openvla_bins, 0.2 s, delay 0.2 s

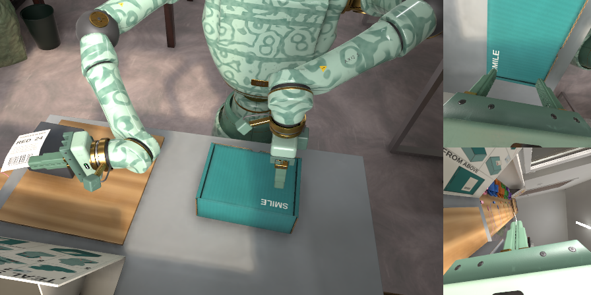R -380 31 722, -99 11 -1, -6 -63 -77, 0. L 131 41 774, 5 67 74, 19 -74 65, 83. Base. Camera 1557, 4 -64 -77

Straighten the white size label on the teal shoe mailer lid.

150 142 116 130 94 87 0 128 128 128 128 128 128 192 128 128 128
